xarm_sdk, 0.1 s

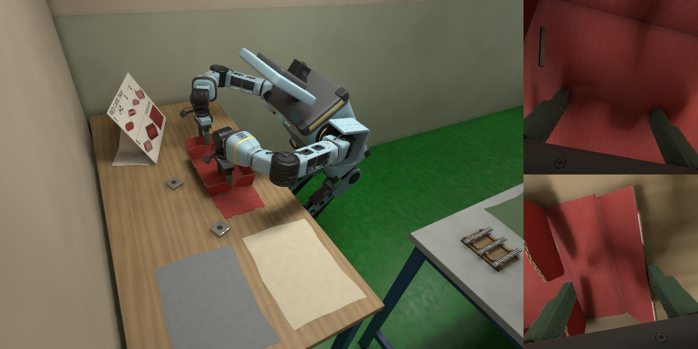R 514 -205 866, 0 5 -100, 2 -100 -5, 81. L 511 54 815, 0 0 -100, 2 -100 0, 91. Base. Camera 878 1029 1688, -38 -67 -63, -89 45 6
right.set_servo_cartesian([514.3, -205.0, 866.4, -177.4, -0.1, 1.0])
right.set_gripper_position(625)
left.set_servo_cartesian([511.1, 53.7, 814.8, 180.0, 0.0, 1.3])
left.set_gripper_position(702)
base.move(0.0, 0.0, 0.0)

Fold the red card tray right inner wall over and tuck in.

right.set_servo_cartesian([515.5, -201.6, 863.8, -176.4, -0.1, 1.2])
right.set_gripper_position(620)
left.set_servo_cartesian([511.2, 54.9, 803.9, 180.1, 0.4, 1.2])
left.set_gripper_position(708)
